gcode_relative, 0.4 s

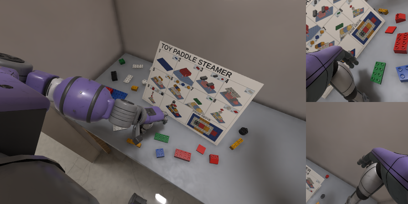R 494 -192 599, 0 0 -100, 100 0 0, 96, tips 15 -12 123, 21 106 124, 4 106 125, -13 107 122. L 355 163 64, 3 6 -100, -88 48 0, 81, tips 15 1 124, 24 -95 125, 6 -95 126, -10 -40 66. Base. Head 30 55. Camera 127 36 614, 50 29 -82, 50 -87 0

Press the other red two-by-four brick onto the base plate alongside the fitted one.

T2 G91 G1 X-17.2 Y-76.5 Z-3.0 A-2.0 B1.1 C-26.6 S80.9
